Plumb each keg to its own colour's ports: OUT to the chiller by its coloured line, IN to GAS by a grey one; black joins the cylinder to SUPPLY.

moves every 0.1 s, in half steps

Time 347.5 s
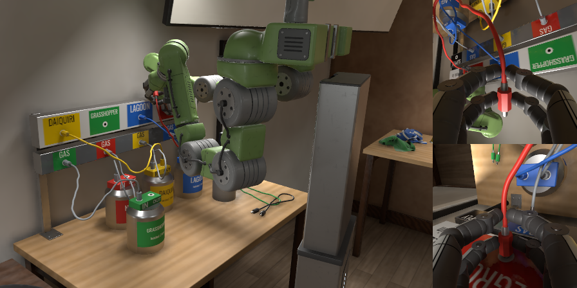C517 R461598689534587537445550433001t518491648i518509647m482514646r482488646e497561617 L451566591470562572406492468003t518507647i518489648m482486646r482514646e491593513

hold
R498498499
R492498505
R487498509
R486498508
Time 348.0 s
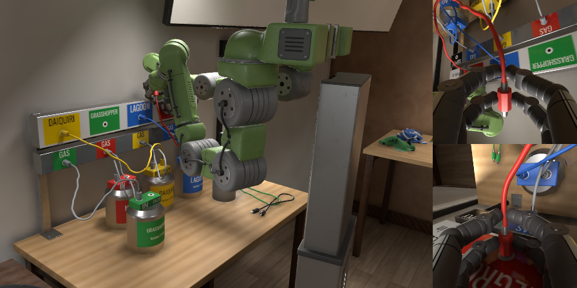C517 R461598690534586537446550433001t518491648i518509647m482514646r482488646e497558618 L451565590470562572406492468003t518507647i518489648m482486646r482514646e491593513

R485498509
R487500509
R487498509
R486498510r500549460
hold
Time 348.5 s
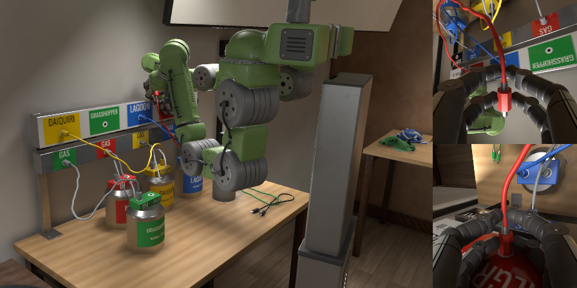C517 R460598690535586536446550433001t518491648i518509647m482514646r482488646e496550619 L451565590470562572406492468003t518507647i518489648m482486646r482514646e491593513

hold
R486500510
hold
hold
hold
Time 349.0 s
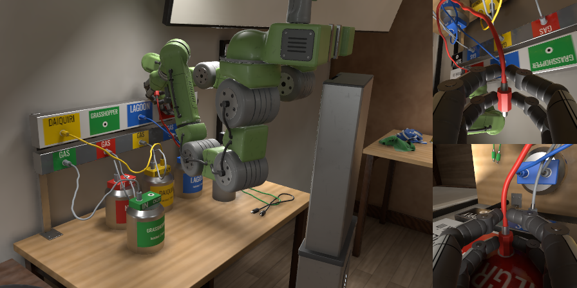C517 R460598690535586536446550433001t518491648i518509647m482514646r482488646e495549619 L452565590470562573406492468003t518507647i518488648m482486646r482514646e491593513

Re499448502
hold
hold
R492502505500500500500t500539472i500450457m500452464r500547464
R493500503501500503500t500534477i500455466m500458472r500541472
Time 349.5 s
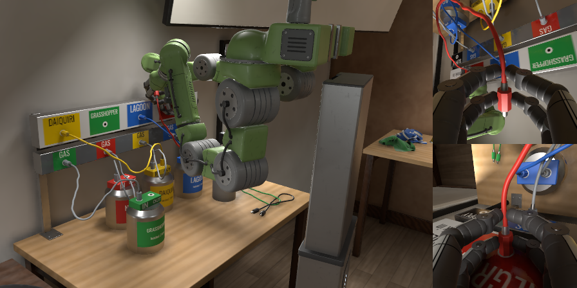C517 R460598690535586536446550433001t518491648i518509647m482514646r482488646e495541619 L452565590470562572406492468003t518507647i518488648m482486646r482514646e491593513

Rt500530482i500460473m500463478r500536478
Rt500528484i500463476m500467481r500533481
Rt500526486i500466479m500469484r500530484
Rt500525487i500468481m500471485r500528485
Rt500524487i500469482m500473486r500527486
R493500503t500523488i500471483m500474487r500526487
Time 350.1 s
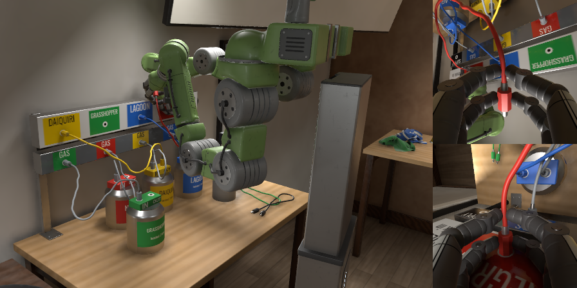C517 R460598690535587536446550433002t518491648i518509648m482514646r482487646e496536618 L451565590470562572406492468003t518507647i518488648m482486646r482514646e491593513

R498500499t500522489i500472484m500475488r500525488
R505500496t500521489i500473485m500476489r500524488e514566490
R505500496t500510494i500485492m500486494r500514494
Rt500496498i500502498m500499499r500500499
Rt500489499i500511499m500506500r500493500
